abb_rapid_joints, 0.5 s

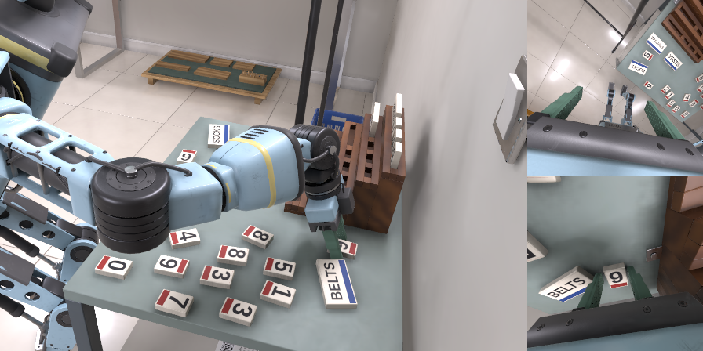R joints 120 49 -89 79 69 -78 61, 667 -393 15, 33 -18 -93, 48 88 0, 43. L joints 167 24 -94 73 -53 115 -125, 474 154 384, 0 0 -100, 0 -100 0, 110. Torso joints 330. Base. Camera 356 -959 594, 22 79 -58, 97 -21 8
T_ROB_R: MoveAbsJ [119.7,49.0,-88.5,79.2,69.1,-78.1,61.1], vmax, fine, tool0;
T_ROB_R: g_MoveTo 43.1;
T_ROB_L: MoveAbsJ [167.4,24.5,-93.9,72.6,-53.1,115.2,-124.7], vmax, fine, tool0;
T_ROB_L: g_MoveTo 110.0;
Set_torso [330.3];
Set_base [0.0,0.0,0.0];

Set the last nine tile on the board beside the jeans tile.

T_ROB_R: MoveAbsJ [120.2,49.1,-88.2,79.3,69.3,-78.9,60.8], vmax, fine, tool0;
T_ROB_R: g_MoveTo 23.4;
T_ROB_L: MoveAbsJ [167.4,24.5,-93.9,72.7,-53.1,115.2,-124.7], vmax, fine, tool0;
Set_base [0.0,-0.2,0.0];
